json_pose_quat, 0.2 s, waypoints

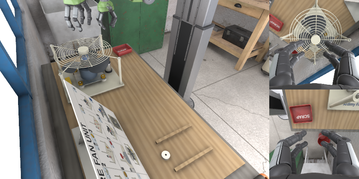R 422 -233 187, -1 0 -100, 100 -8 -1, 39, tips 18 -27 146, 18 28 146, -18 28 146, -18 -28 146. L 654 -25 319, -1 0 -100, 80 60 0, 56, tips 18 36 146, 18 -36 146, -18 -36 146, -18 36 146. Base. Camera 884 720 630, -42 -59 -69, -82 57 1
{"right": {"position": [0.422, -0.233, 0.187], "rotation": [0.004, -0.736, -0.676, 0.002], "gripper": 0.039, "thumb": [0.018, -0.027, 0.146], "index": [0.018, 0.028, 0.146], "middle": [-0.018, 0.028, 0.146], "ring": [-0.018, -0.028, 0.146]}, "left": {"position": [0.654, -0.025, 0.319], "rotation": [0.005, -0.446, -0.895, 0.000], "gripper": 0.056, "thumb": [0.018, 0.036, 0.146], "index": [0.018, -0.036, 0.146], "middle": [-0.018, -0.036, 0.146], "ring": [-0.018, 0.036, 0.146]}, "base": [0.000, 0.000, 0.000]}

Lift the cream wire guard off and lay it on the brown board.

{"right": {"position": [0.421, -0.231, 0.189], "rotation": [0.002, -0.737, -0.676, 0.003], "gripper": 0.040, "index": [0.018, 0.028, 0.147], "middle": [-0.018, 0.028, 0.147], "ring": [-0.018, -0.028, 0.147]}, "left": {"position": [0.653, -0.022, 0.320], "rotation": [0.003, -0.447, -0.895, 0.001]}, "base": [0.010, -0.012, 0.004]}
